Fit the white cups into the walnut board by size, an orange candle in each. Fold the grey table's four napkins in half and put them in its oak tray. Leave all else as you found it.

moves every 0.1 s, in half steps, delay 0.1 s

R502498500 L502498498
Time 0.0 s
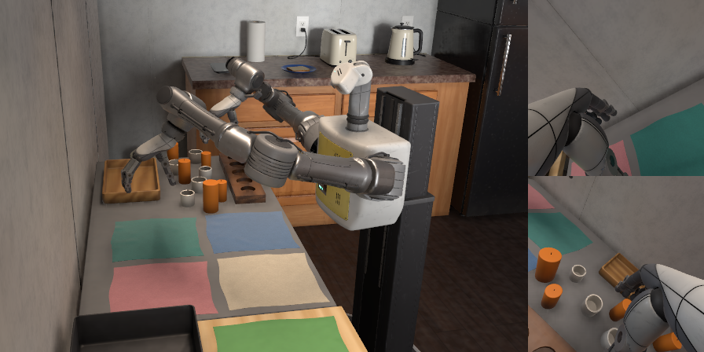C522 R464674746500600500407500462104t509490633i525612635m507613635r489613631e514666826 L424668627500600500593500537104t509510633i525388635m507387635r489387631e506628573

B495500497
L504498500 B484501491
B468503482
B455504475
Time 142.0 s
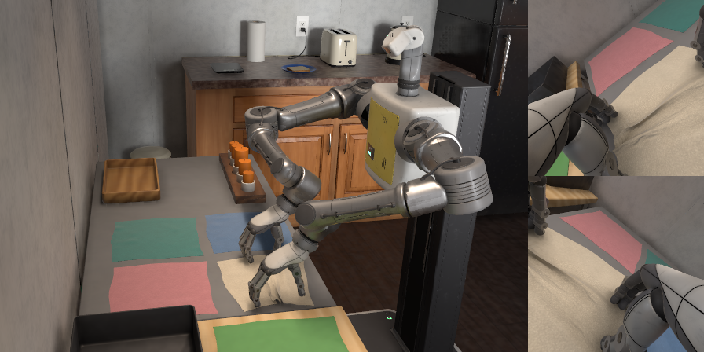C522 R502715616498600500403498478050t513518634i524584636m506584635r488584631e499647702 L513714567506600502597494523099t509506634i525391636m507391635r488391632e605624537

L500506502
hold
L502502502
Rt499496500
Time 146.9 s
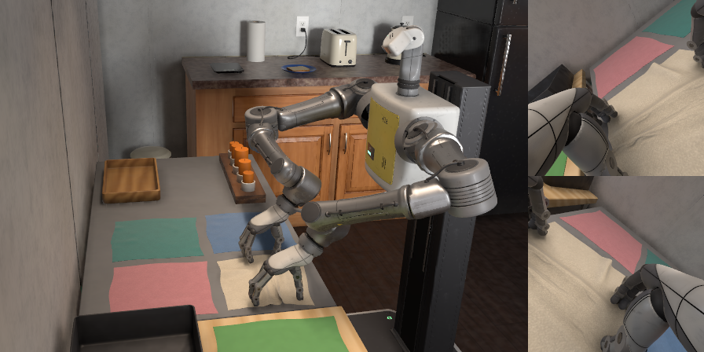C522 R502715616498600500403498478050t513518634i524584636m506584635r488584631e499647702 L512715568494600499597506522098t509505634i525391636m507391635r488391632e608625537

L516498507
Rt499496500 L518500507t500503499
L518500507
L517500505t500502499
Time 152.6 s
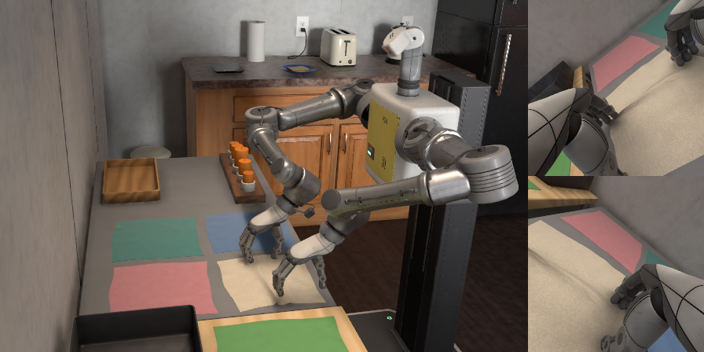C522 R502715616497600500403498478050t513518634i524584636m506584635r488584631e499647702 L526710572499600500597501523091t510503634i525395636m507395635r489394632e617618538

L487498498t502490500i500510500m500511500r500510500
L483498497500500498500t502490500i500510500m500511500r500510500
Rt499497501 L481500495t502490500i500511500m500511500r500511500
L479500496t502490500i500511500m500511500r500511500e479504498
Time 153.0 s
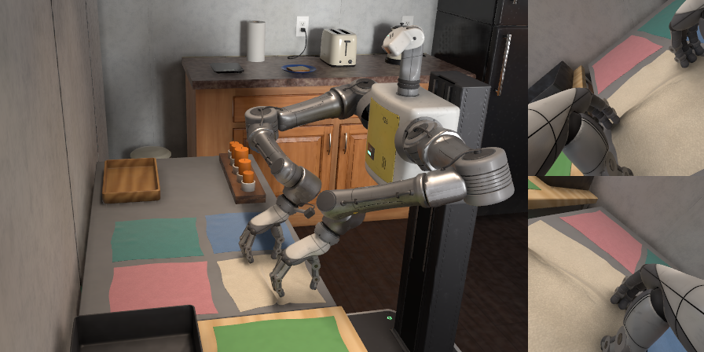C522 R502715616497600500403498478050t513518634i524584636m506584635r488584631e499647702 L523710571500600500597500523065t512490634i525408636m507409635r489407632e615619537

L478500494t501492500i500504500m500505500r500505500
L479498496t500497500i500504500m500504500r500504500
L481500495t500497500r500503500
L481500495502500500500t500496499i500505499m500503499
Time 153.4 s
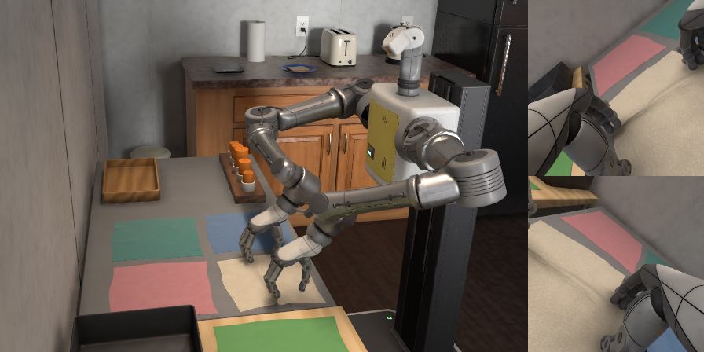C522 R502715616498600500403498478050t513518634i524584636m506584635r488584631e499647702 L518710570500600500597500523049t513482634i525416636m507417635r489416632e611620537

L480500493t500501500i500501500m500501500
L481498495t500498500i500502500m500501500
L485498497t500501500i500499500m500499500
L490498500
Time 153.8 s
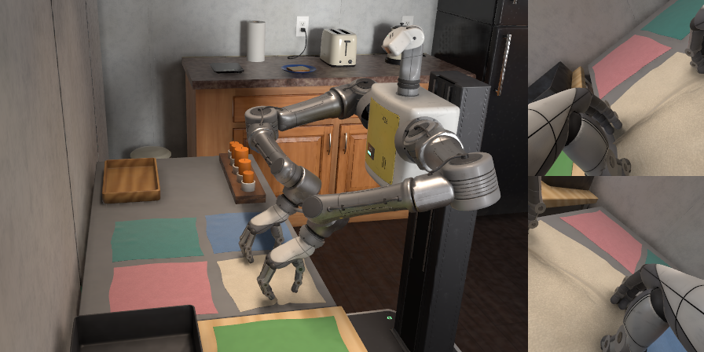C522 R502715616498600500403498478050t513518634i524584636m506584635r488584631e499647702 L514710568501600501597499523045t514480634i525419635m507419635r489418632e609622537

L494498499i500499500
Rt499496500
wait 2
L503500504t500497500i500503500m500503500r500503500
L503504504t500496500i500502500m500501500
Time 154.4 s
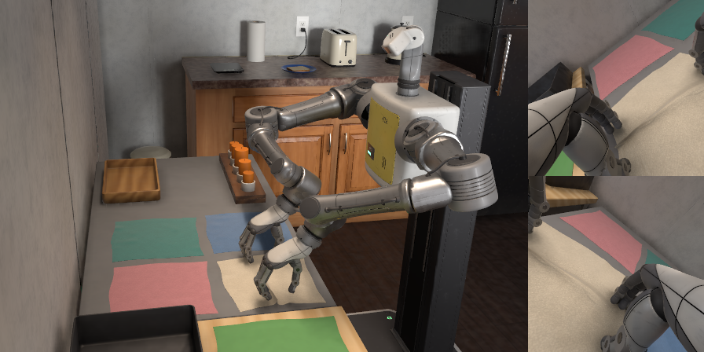C522 R502715616498600500403498478050t513518634i524584636m506584635r488584631e499647702 L513710568500600501597499523046t514480634i525418635m507418635r489418632e608622537

R503502504500500500500 L503508504t501486498i499508499m500503499
R503502504500500498500 L505510503t500499500i500501500m500502500
L507510503t500496500i500503500
R502502502500500498500 L507510505t499506501i501497500
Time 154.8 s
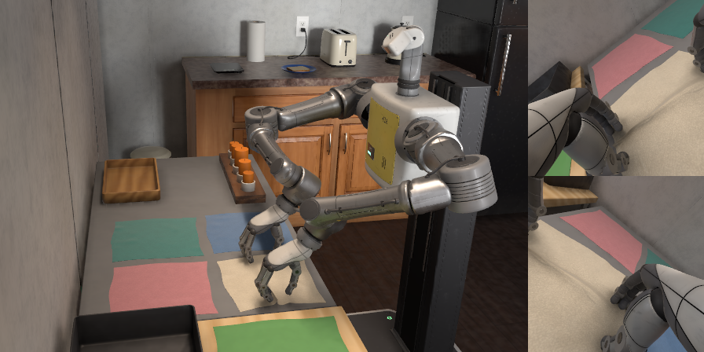C522 R502715616498600500403499478050t513518634i524584636m506584635r488584631e499647703 L513712568500600501597499523033t515472633i524424635m507421634r489421632e607623537

L505508503498500502500
L503506504i500498500
L502504502
L502504502
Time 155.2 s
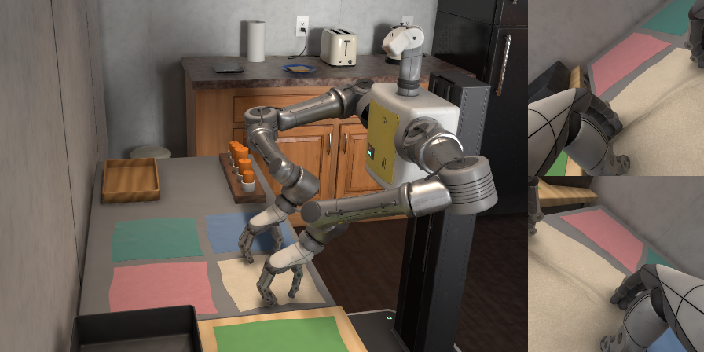C522 R502715616499600500402499478050t513517634i524583636m506584635r488584631e499647703 L514714568499600500597501523039t514477634i525421635m507422635r489421632e607624537

R505502503 L500504502
Ri501500499 L500504502
R505504503 L502504502
Rt500497500 L502504502
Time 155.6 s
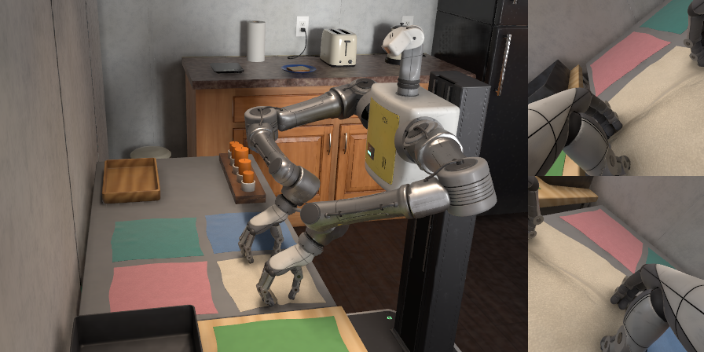C522 R502715616499600500402499478050t513518634i524584636m506584635r488584631e499647703 L514715568499600500597501523040t514477634i525421635m507422635r489421632e607625537

hold
Ri500500501
Lt500500501m500499501
Li500500501
Rt500499500i500498500m500499500r500499500 Lt500499501m500501501r500503500
Rt501504500i500495500m500495500r500495500 Lt501496500i500504500m500504500r500506500
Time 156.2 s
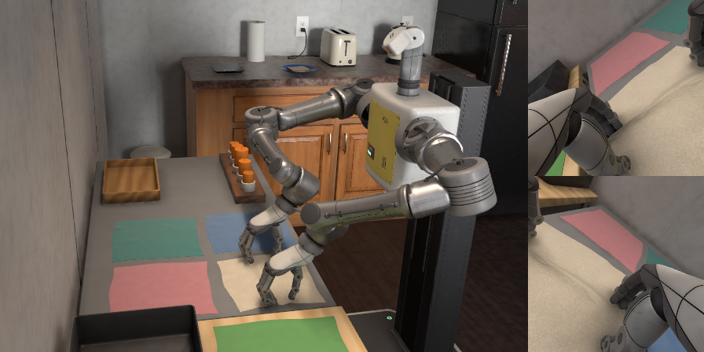C522 R502715616499600500402499478050t513518634i525583636m506584635r488584631e499647703 L514715568499600500597501523039t514477634i525421635m507422635r489421632e607625537

Rt501508500i499491499m500492500r500492500 Lt501494500i500506500m500505500
Rt502511500i499488499m500490500r500490500 Lt501493500i500507500m500506500r500506500
R502504502t502511500i500487500m500489500r500490500 Li500506500m500506500r500505500
Rt501508499i500498500m500499500r500496500 Lt501492499i500506499m500505499
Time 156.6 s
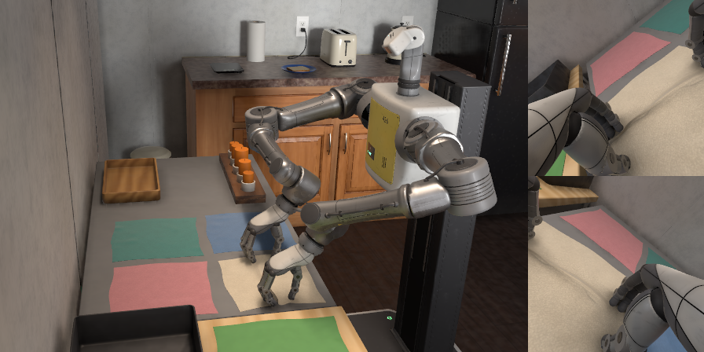C522 R502715616499600500403499478043t513519634i525578635m506578635r489578631e499647703 L514715568499600500597501523035t514476635i525425636m507425636r489426632e607625537

R498504500500500500500t502517497i499495499m500497499r500496500 Lt501492498m500502499r500504500
Rt503525494i499491497m500495498r500496500 Lt502484496i499508498m500503499r500505500
Rt502522495 Lt502477494i499510497m500504499
Rt500513496i500493498m500495499r500497500 Lt502476494i499510497m500504499
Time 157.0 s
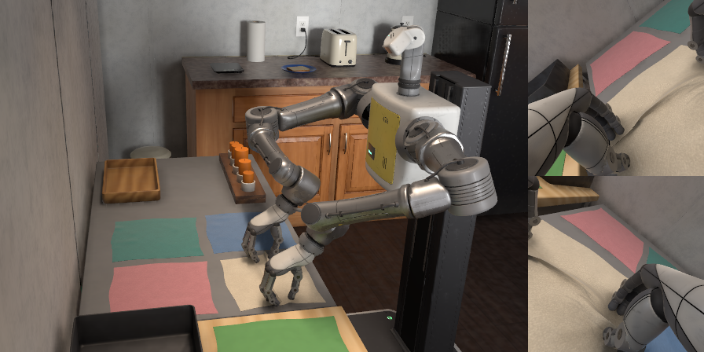C522 R502716616500600500403500478019t516534632i524568634m506571634r489570631e499648703 L514715568500600500597500523027t515474634i525431635m506430635r489433632e607625537

Rt499505499i500496499m500496500r500497500 Lt501486496m500503499
Rt499503500i500497500m500496500r500497500 Lt499496499m500502500r500502500
Rt499503500i499497500m500496500r500497500 Lt499500500i500503499m500501500
Rt499502500m500496500r500497500 Lt498503501i500502500r500502500
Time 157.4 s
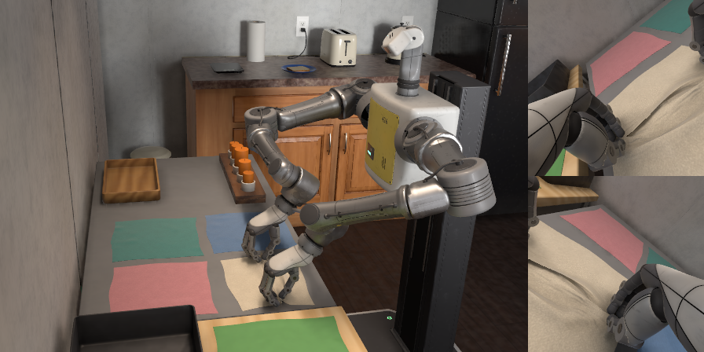C522 R502716616499600500403500478002t518546630i524561633m506566634r489565631e499648703 L514716568499600500597501523003t518454630i524437633m506434634r489435632e607625537

Rt498498501i500498500m500498500r500496500 Lt498505502i500500501m500501500r500502500
Rt498496502i500499501m500499501 Lt498506502i500499501
Rt498494502i501500501r500497500 Lt498505502m500500501
R502502502t498494502i501501501 L504504501r500501500
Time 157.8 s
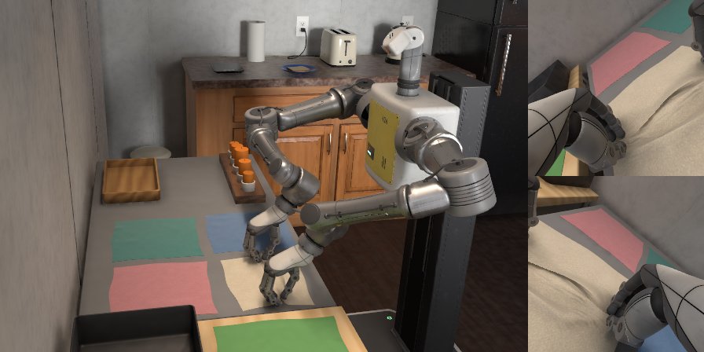C522 R502716616500600500403500478001t518545631i524561634m506563634r489562631e499648703 L514716568499600500597501523006t517458632i524438634m506434634r489438632e607625537

Rr500498500 Lt499503501i500498501
Rt499497502i500502501
Rt499497501 Lt499504501
Rm500500501
Rr500499500
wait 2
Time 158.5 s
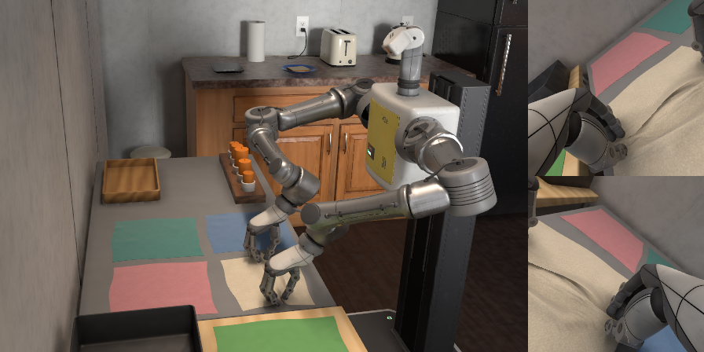C522 R502716616499600500403499478007t517539633i524561634m506563635r489558631e499647703 L514716568499600500597501523010t517461633i524437634m506434635r489439632e607625537

R505504503t500502500i500499500m500499500 Lt500499500i500501500m500501500
Rt500508498i500496499m500497499 Lt500493498i500504499m500503499
Rt501515495i499492497m500495498 Lt501486495i499508497m500505498
Rt501515495i499491497m500494498 Lt501486495i499508497m500506498r500501500
Rt501512496r500499500 Lt500490496
Rt500511496m500496499 Lt500491497
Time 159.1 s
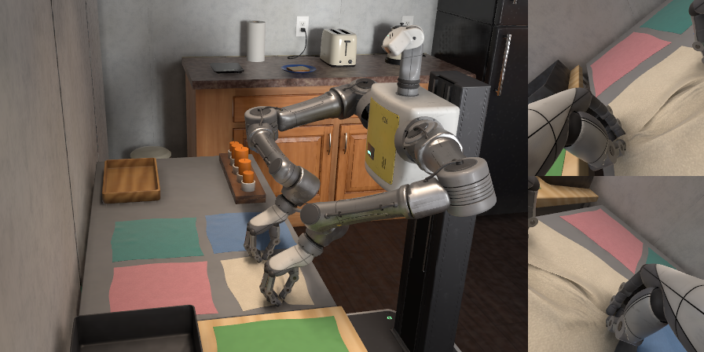C522 R502716616499600500403499478000t518545632i524560635m506560634r489558631e499647703 L513716568499600500597501523002t518455631i524438634m507436634r489439632e607625537

R502504502t500511496i499490497m500495499r500498500 Lt500490497i499508498
Rt500511495i498489496 Lt500490497r500501500
Rt500512495 Lt500490496i499509497m500505499
Rt501512495m499495498r500499500 Lt500489496i499510497m500505499r500502500
Rt501512496 Lt500489496
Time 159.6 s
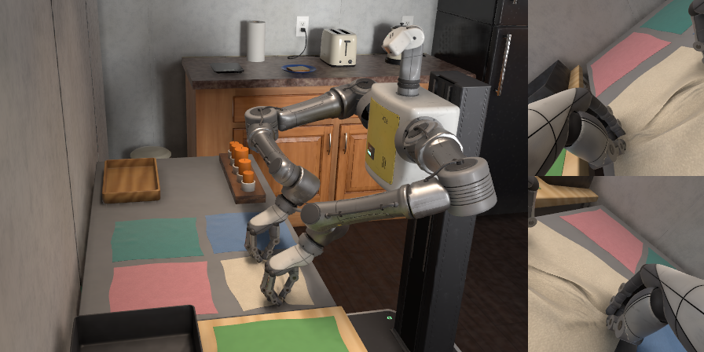C522 R502716616499600500403499478000t518546632i525560635m507559635r489556631e499647703 L514716568499600500597501523001t518455632i524438635m507436634r489440632e607625537

Rt501512496 Lt500489496m499506499
Rt501512495i499489496 Lt501488495i499510496m499506498r500501500
R502504502t501512495r500499500 L505504503t501487495
R502500502t501512495m500495498 L504502501t501487495r500501500
R502496502t501513495 L504496501t501487495
R502488502t501513495e500502500 L504490501t501487495i498509497
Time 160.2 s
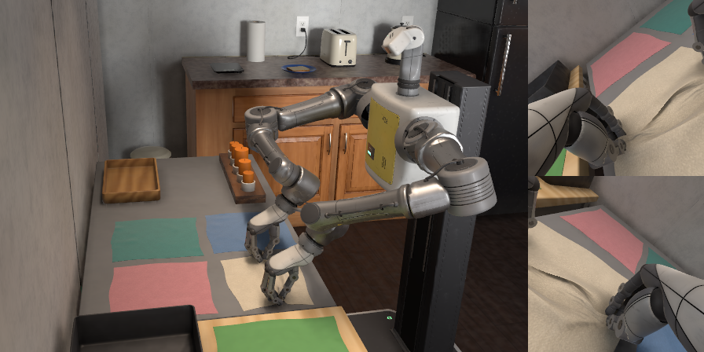C522 R502715616500600500403500478000t518546632i525559635m506559635r489554631e499647703 L514715568499600500597501523000t518454632i525440634m506438635r489443632e607625537

R502482502t501513495m500495498 L502482502t500488495
R502478502t500510496i498491497r500499500 L503476504t500488495m500504499
R503476504t500510496 L501476504t500488496i499510497r500501500
R503476504t500510496 L501476504t501488495
